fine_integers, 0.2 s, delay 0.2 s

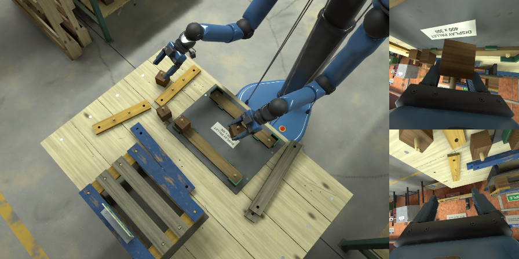R 725 -281 209, 79 -7 -61, 9 100 1, 81. L 625 124 107, 74 -28 -61, 35 94 0, 57. Base. Camera 1069 422 1328, -23 -31 -92, -80 60 0
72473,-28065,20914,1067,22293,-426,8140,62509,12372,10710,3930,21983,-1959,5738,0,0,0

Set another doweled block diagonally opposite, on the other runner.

72461,-28074,20920,1071,22293,-430,8140,56002,19688,10621,587,22321,-275,4751,-13,3,1
